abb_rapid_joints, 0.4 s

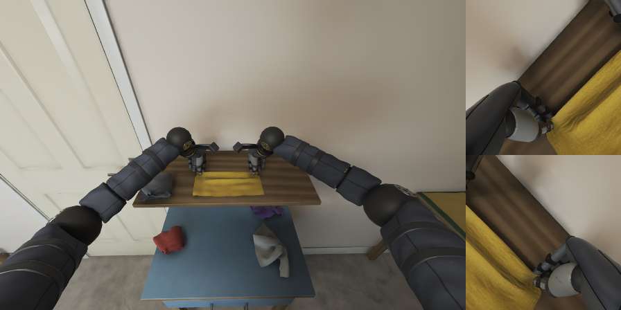R joints 71 22 -71 74 -129 70 -143, 672 -84 1141, -9 -2 -100, 97 22 -9, 0, tips 15 37 125, 22 51 126, 4 49 126, -13 47 121, -28 49 109. L joints 61 23 -53 77 42 -77 28, 669 128 1141, -9 3 -100, -98 20 9, 0, tips 16 -39 125, 23 -52 126, 4 -47 125, -13 -47 121, -28 -48 110. Torso joints 914. Base. Head 0 38. Camera 136 0 1638, 79 0 -62, 0 -100 0
T_ROB_R: MoveAbsJ [71.0,22.3,-70.7,73.6,-128.7,69.8,-142.8], vmax, fine, tool0;
T_ROB_R: g_MoveTo 0.0;
T_ROB_R: Set_thumb [15.5,37.2,125.3];
T_ROB_R: Set_index [21.9,50.6,125.7];
T_ROB_R: Set_middle [3.7,48.7,126.1];
T_ROB_R: Set_ring [-12.5,47.2,121.5];
T_ROB_R: Set_little [-27.6,49.1,109.3];
T_ROB_L: MoveAbsJ [60.7,23.3,-52.7,77.0,41.8,-77.5,28.4], vmax, fine, tool0;
T_ROB_L: g_MoveTo 0.0;
T_ROB_L: Set_thumb [16.4,-38.5,124.9];
T_ROB_L: Set_index [22.7,-51.9,126.1];
T_ROB_L: Set_middle [3.8,-47.2,125.4];
T_ROB_L: Set_ring [-12.6,-46.6,121.2];
T_ROB_L: Set_little [-28.0,-48.4,109.5];
Set_torso [913.9];
Set_base [0.0,0.0,0.0];
Set_head [-0.1,38.0];

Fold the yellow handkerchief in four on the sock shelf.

T_ROB_R: MoveAbsJ [71.1,22.2,-70.7,73.3,-128.6,69.7,-143.1], vmax, fine, tool0;
T_ROB_R: Set_thumb [16.3,52.4,120.3];
T_ROB_R: Set_index [20.5,41.8,122.4];
T_ROB_R: Set_middle [4.5,44.1,123.7];
T_ROB_R: Set_little [-27.5,49.7,109.2];
T_ROB_L: g_MoveTo 0.2;
T_ROB_L: Set_thumb [16.6,-52.4,120.3];
T_ROB_L: Set_index [20.7,-41.6,122.1];
T_ROB_L: Set_middle [4.6,-44.3,123.2];
Set_head [0.0,38.0];
